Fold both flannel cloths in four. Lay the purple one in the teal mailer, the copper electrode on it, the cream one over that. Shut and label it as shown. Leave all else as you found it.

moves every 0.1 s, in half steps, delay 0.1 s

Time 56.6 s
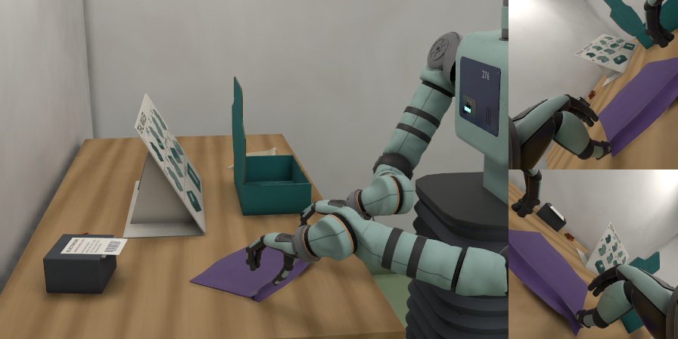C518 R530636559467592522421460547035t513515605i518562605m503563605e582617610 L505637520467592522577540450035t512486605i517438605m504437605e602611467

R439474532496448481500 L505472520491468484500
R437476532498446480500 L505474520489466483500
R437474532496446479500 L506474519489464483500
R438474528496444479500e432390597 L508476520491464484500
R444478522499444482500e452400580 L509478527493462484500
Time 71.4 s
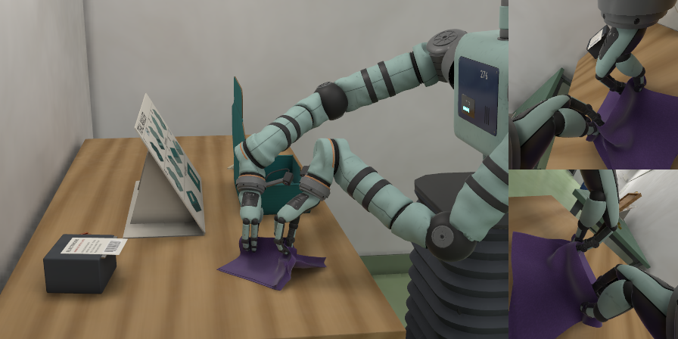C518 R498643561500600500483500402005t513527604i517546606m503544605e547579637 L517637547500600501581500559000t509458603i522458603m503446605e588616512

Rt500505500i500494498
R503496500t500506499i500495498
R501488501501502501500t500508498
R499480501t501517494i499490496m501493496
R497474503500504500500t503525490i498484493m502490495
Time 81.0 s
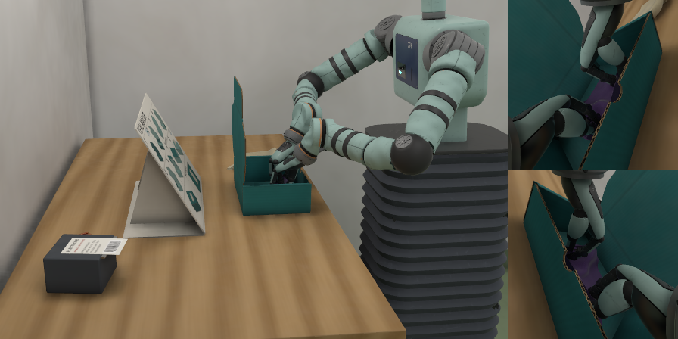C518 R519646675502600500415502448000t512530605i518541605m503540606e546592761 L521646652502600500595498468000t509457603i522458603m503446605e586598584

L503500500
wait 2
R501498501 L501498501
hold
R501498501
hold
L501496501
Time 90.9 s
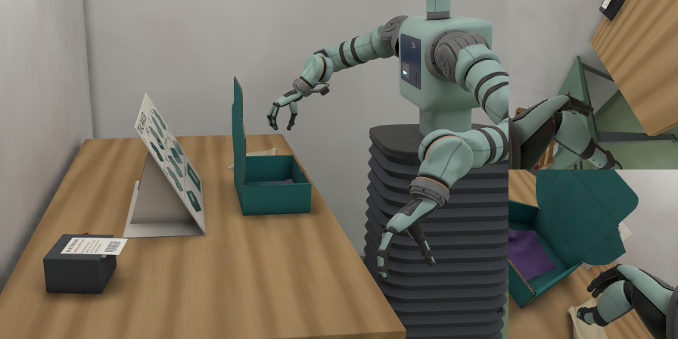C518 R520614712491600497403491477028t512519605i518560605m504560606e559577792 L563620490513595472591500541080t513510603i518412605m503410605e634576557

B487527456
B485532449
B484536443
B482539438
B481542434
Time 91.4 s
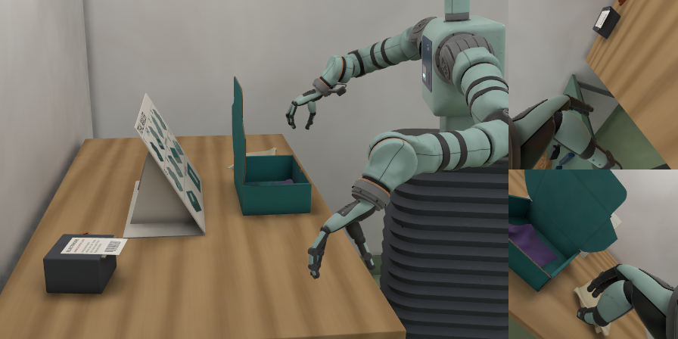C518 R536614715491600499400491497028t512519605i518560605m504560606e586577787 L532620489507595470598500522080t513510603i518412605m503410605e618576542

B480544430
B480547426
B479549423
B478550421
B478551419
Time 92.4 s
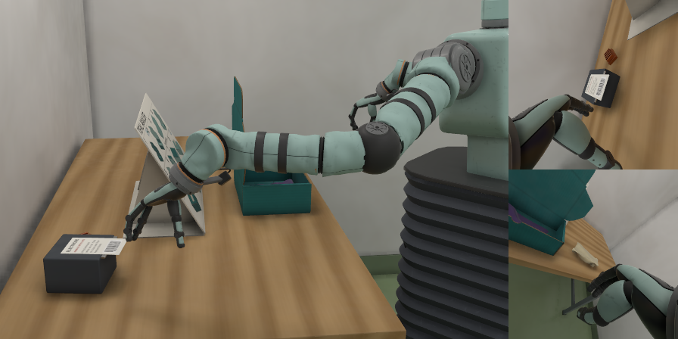C518 R581614706492600505416491554028t512519605i518560605m504560606e663577738 L450621521489595472593500463080t513510603i518412605m503410605e552576518

B480546427
B481544431
B482541435
B483537441
B485534446
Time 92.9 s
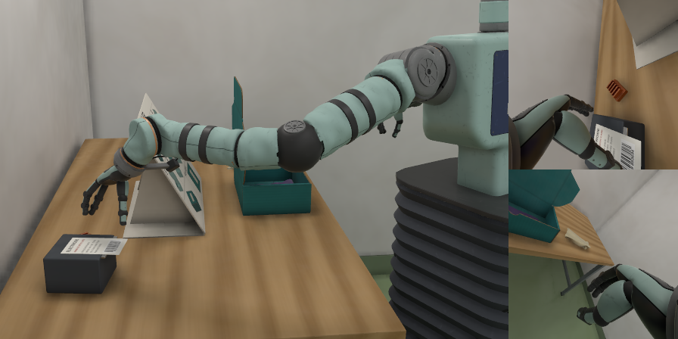C518 R596614695494600507432491573028t512519605i518560605m504560606e686577702 L424621548482595475581500441080t513510603i518412605m503410605e518576520

B486530452
B488525459
B490521466
B492517473
B494512480
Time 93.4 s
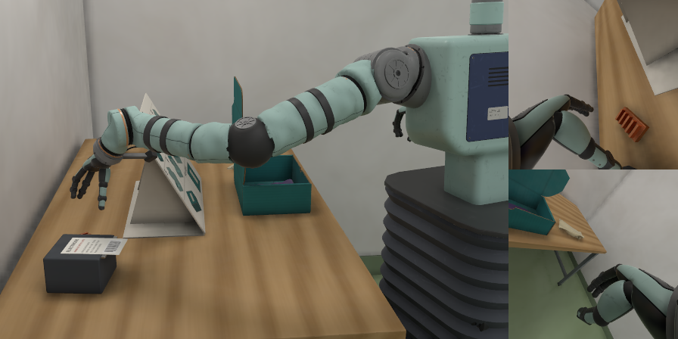C518 R606614685495600508447491584028t512519605i518560605m504560606e695577676 L409621573478595479569500427080t513510603i518412605m503410605e498576526

B496508488
B498503495
hold
hold
hold
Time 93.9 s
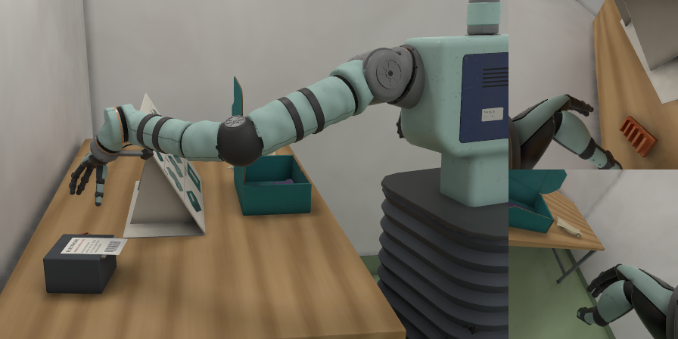C518 R608614683495600508449491586028t512519605i518560605m504560606e696577669 L408621577477595480566500425080t513510603i518412605m503410605e493576528

hold
hold
L500514497
L497536497
L494558497
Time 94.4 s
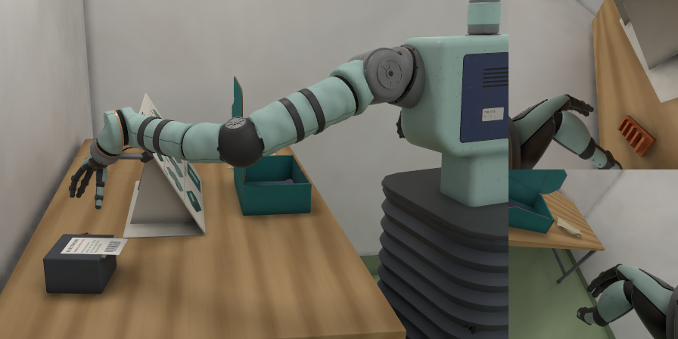C518 R607614683495600508449491586028t512519605i518560605m504560606e696577670 L407622577477595480566500425080t513510603i518412605m503410605e494577529

L493574496
L494570497
L497558497
L501546499
L503534500
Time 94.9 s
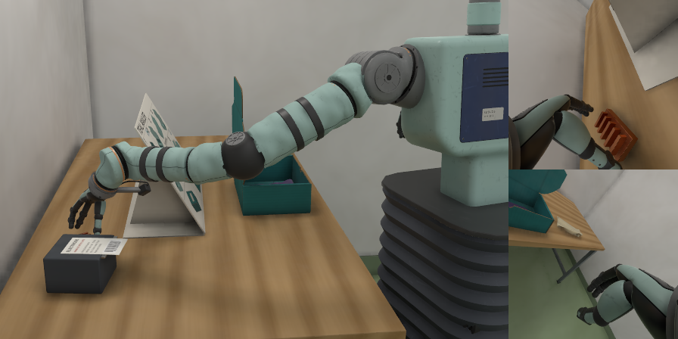C518 R607614683495600508449491586028t512519605i518560605m504560606e696577670 L405642576478595480566500425080t513510603i518412605m503410605e494586536

L504524499
L503516497
L501506499
hold
hold
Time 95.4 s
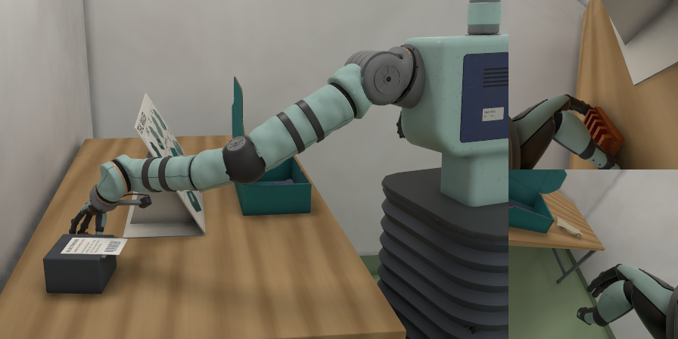C518 R608614683495600508449491586028t512519605i518560605m504560606e696577670 L405648576477595480566500425080t513510603i518412605m503410605e495589540

Lt500498501i500503501m500503500
Lt500496501i500505501m500505500
Lt500496501m500505500
Lt500495501m500505500
Li500496499m500505500
Lt500497500i500494498m500505500
Lt500497500m500505500
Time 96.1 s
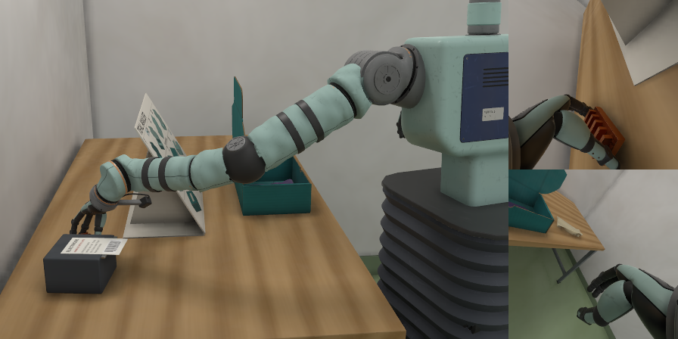C518 R608614683495600508449491586028t512519605i518560605m504560606e696577670 L405648576477595480566500425075t513506604i517419607m503416605e495589540

Lm500505500
Lt500498499m500505500
Lt500496500m500501500
Lt500498500m500499500
Lt500487501i500505501m500505500
Lt501473499i500514502m500510499
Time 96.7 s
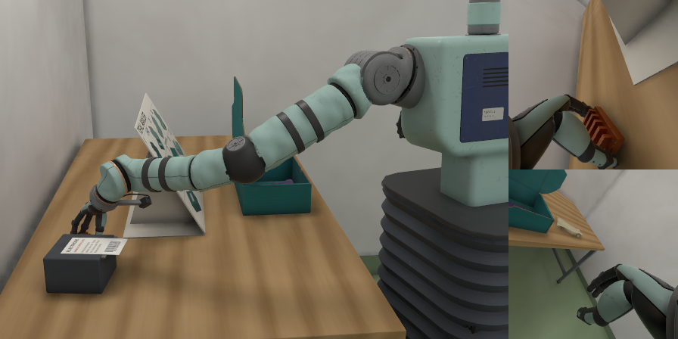C518 R608614683495600508449491586028t512519605i518560605m504560606e696577670 L405648576477595480566500425070t513501604i517416606m503421605e495589540

Lt502463496i500521502m500515499
Lt502463496
Lt502462495i500519501m500514498
L503494497i500518501
L503480497
L503460500
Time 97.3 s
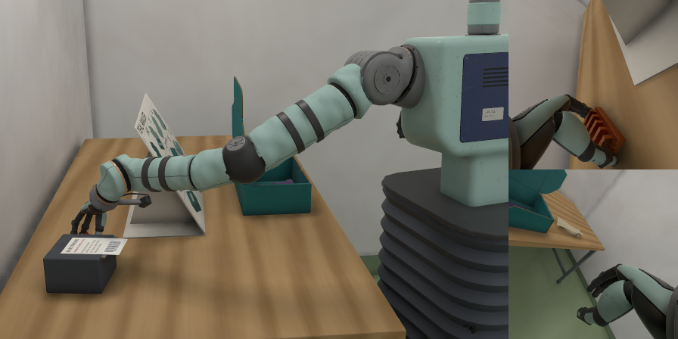C518 R608614683495600508449491586028t512519605i518560605m504560606e696577670 L405648576477595480566500425064t513500605i517421607m503424605e495589540

L503438500
L504426499
L506448500
L503478500
hold
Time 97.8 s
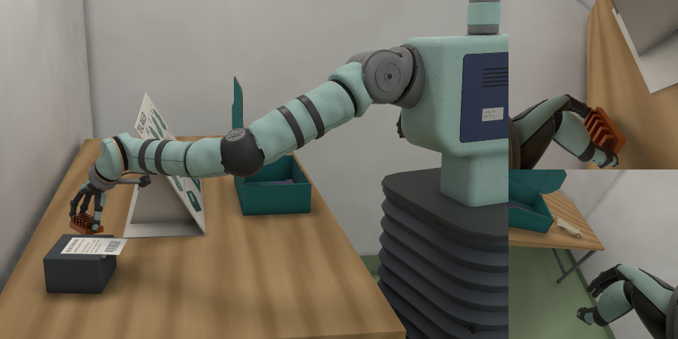C518 R608614683495600508449491586028t512519605i518560605m504560606e696577670 L405636576477595480566500425064t513500605i518422607m503424605e494583534

hold
L507474499
L511452498
L516432493
L517422492
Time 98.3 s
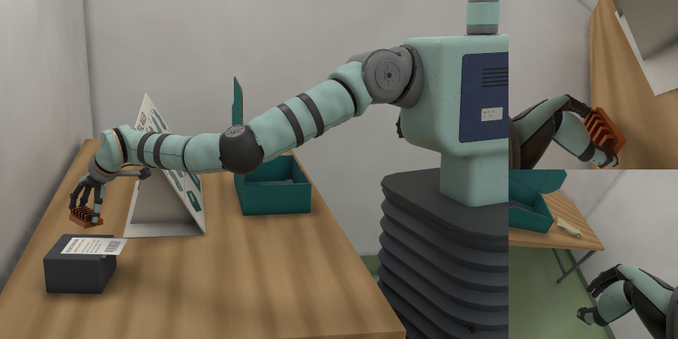C518 R607614683495600508449491586028t512519605i518560605m504560606e696577670 L406630576477595480566500425064t513500605i518422607m503424605e494581532

L516430493
L513448496
L506470497
hold
hold
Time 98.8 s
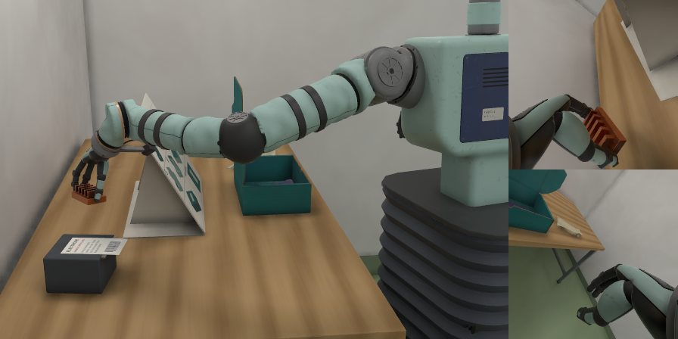C518 R608614683495600508449491586028t512519605i518560605m504560606e696577670 L408618575477595480566500425064t513500605i518422607m503424605e494574525

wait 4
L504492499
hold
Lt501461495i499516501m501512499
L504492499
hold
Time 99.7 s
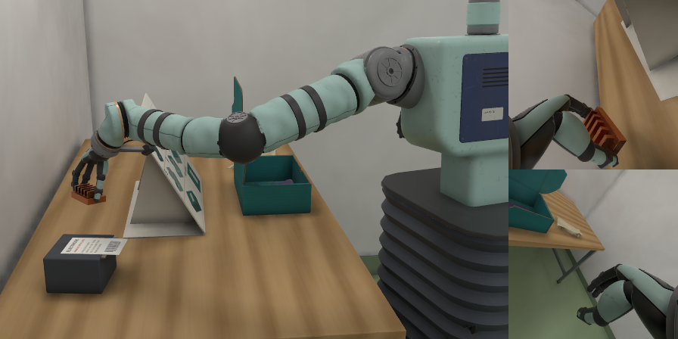C518 R607614683495600508449491586028t512519605i518560605m504560606e696577670 L408618575477595480566500425064t513500605i517422607m504424605e494574525

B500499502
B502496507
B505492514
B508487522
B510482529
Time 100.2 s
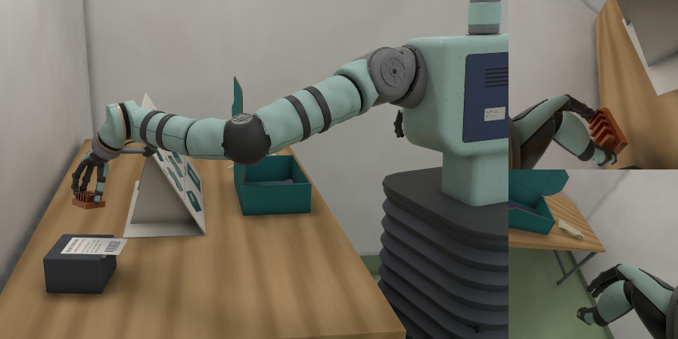C518 R606614684495600508447491584028t512519605i518560605m504560606e696577673 L410617570478595479569500427038t513482605i517432609m504430605e497574524

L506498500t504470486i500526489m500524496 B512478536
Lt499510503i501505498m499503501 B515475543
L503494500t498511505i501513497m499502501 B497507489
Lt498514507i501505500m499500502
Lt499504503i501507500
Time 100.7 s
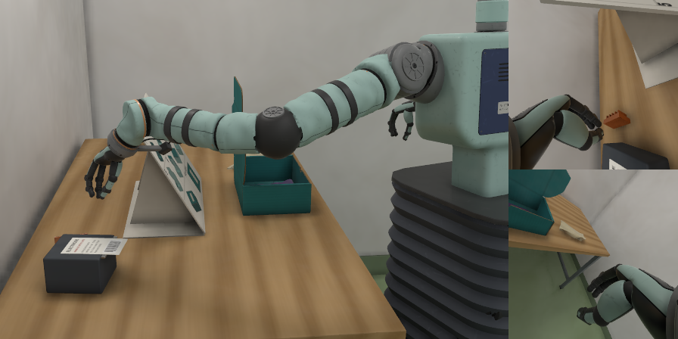C518 R606617693494600505443492582028t512519605i518560605m504560606e692577686 L417614569477594476572500430008t513468603i517452606m504442605e507574519

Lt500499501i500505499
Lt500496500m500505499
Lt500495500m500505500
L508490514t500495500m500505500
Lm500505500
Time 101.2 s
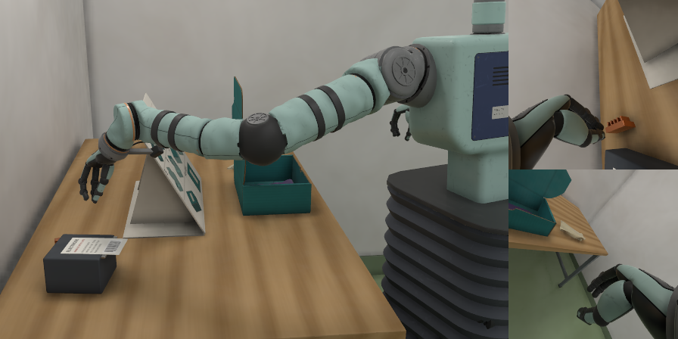C518 R605614688494600507443491582028t512519605i518560605m504560606e694577681 L414616565478595478572500430001t513467605i518458605m503450605e503574521

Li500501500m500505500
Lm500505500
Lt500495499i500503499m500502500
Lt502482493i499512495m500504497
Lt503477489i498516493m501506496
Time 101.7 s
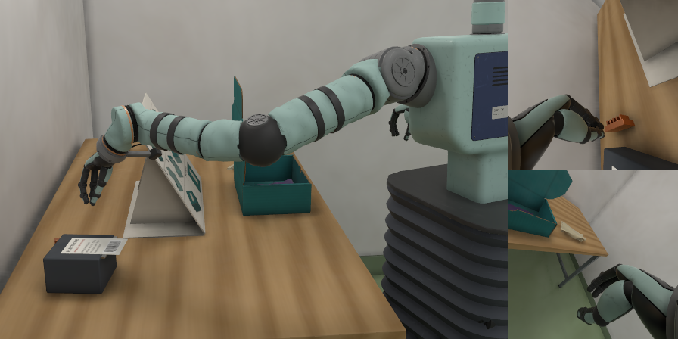C518 R603614687495600507443491581028t512519605i518560605m504560606e693577681 L414618564479595478572500431000t512465605i518457606m503456605e503574522

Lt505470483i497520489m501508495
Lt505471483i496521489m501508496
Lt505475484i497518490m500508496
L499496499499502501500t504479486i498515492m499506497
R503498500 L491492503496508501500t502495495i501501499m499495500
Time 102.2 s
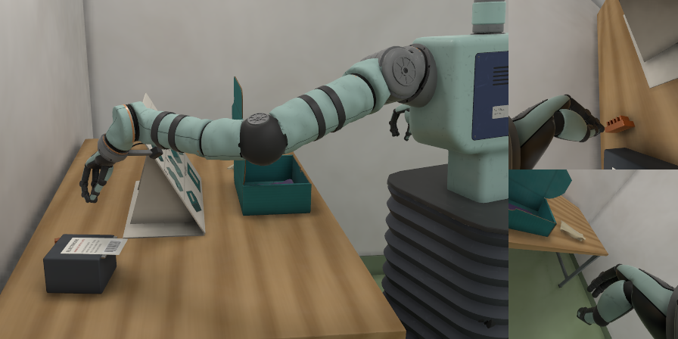C518 R604614687495600507443491581028t512519605i518560605m504560606e693577682 L414617564479595478572500430000t511457602i518461604m503457604e503574522

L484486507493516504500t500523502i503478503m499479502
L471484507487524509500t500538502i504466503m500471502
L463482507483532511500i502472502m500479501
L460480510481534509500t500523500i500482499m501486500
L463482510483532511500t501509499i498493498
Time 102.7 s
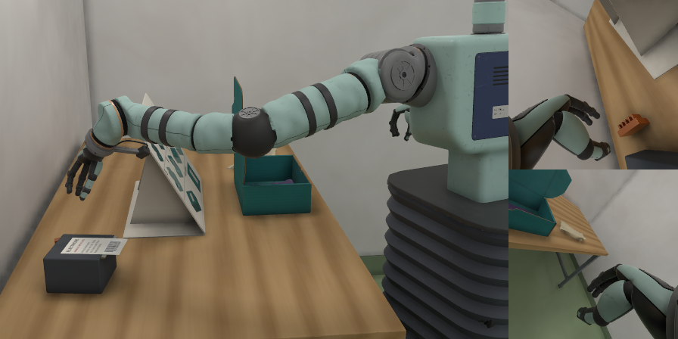C518 R604614688495600507443491581028t512519605i518560605m504560606e693577681 L405614566468591473555495417046t510490604i521431608m502431606e499573529

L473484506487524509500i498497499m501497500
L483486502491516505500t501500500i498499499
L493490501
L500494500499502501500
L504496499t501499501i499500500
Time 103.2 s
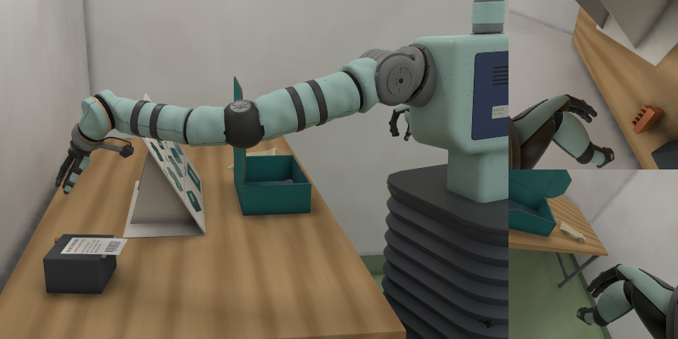C518 R604614688495600507443491581028t512519605i518560605m504560606e693577681 L399612568459587471541490409054t512495604i519427606m503427606e494571538

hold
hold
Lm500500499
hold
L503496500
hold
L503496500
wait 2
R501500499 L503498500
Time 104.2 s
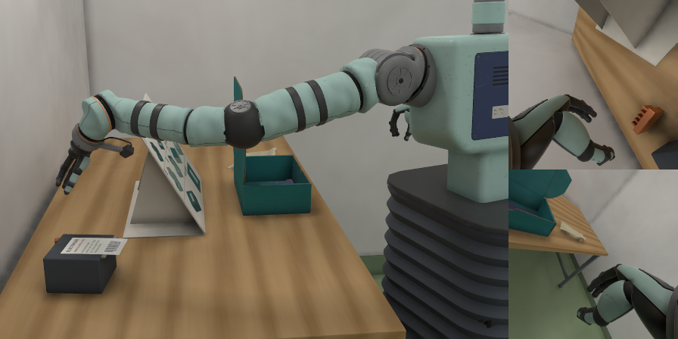C518 R604614688495600507443491581028t512519605i518560605m504560606e693577681 L399612568458586471541489409053t512494605i518427606m503427605e494571538

R501510499e497526497 L503508500e498514504
R503526500e497552497 L501524499e498532504
R503542500499500499500e496570498 L503538500e498546504
R501550501e496574496 L501546501e498550504
R503546500e497568497 L501544499499500501500e498546504
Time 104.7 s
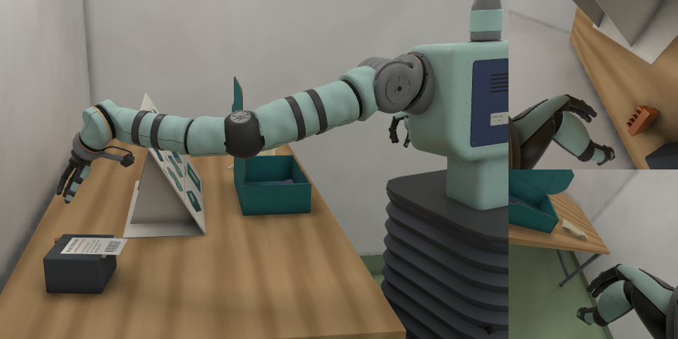C518 R604620688495600507443492581028t512519605i518560605m504560606e693587681 L399618568459586471541489409053t512494605i518427606m503427605e494577539

R503536497e497558503 L503536497e499542501
R503532497e494554505 L504532499500500500500e497540500
R503534497e494556505 L504532499e497540500
R501536499e494560505 L503534497e499542501
R503534500e493562504 L501532499e499542501
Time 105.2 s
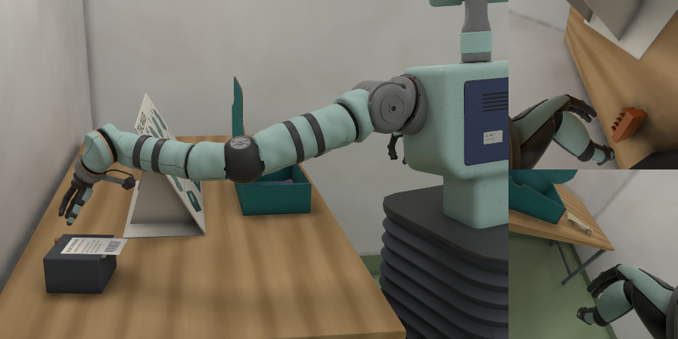C518 R604632688495600506443492581028t512519605i518560605m504560606e692604681 L399629568459586471541489409053t512494605i518427606m503427605e494589539

R503526500e491560505 L503526500e499540499
R501512499501500501500e488548508 L504512499501500501500e499530496
Re493524504 L503498497
R503496497 L503492497
hold
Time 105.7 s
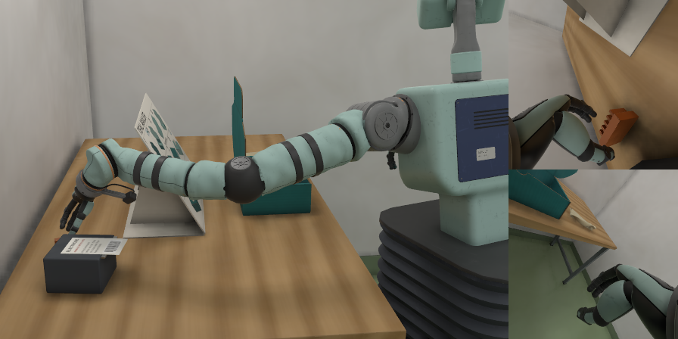C518 R604639688495600507443491581028t512519605i518560605m504560606e690618683 L399637568458586471541490409053t512494605i518427606m503427605e494598538

R503500497
hold
L504506502t500496500i500503500m500505501
L506524500
L506534500t500496500m500505500
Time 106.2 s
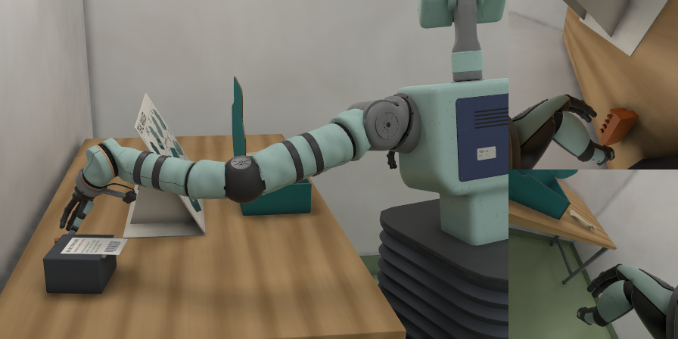C518 R604639688495600507443491581028t512519605i518560605m504560606e690618682 L399637568458586471541489409052t512493605i518428606m503428605e494598538

L504530502t500496500i500503500m500506500
L503520500t500496500i500503500m500506500
L504510499t500496500i500504500m500505500
L503502497t500496500i500505500m500506500
Lt500496500i500506500m500506500
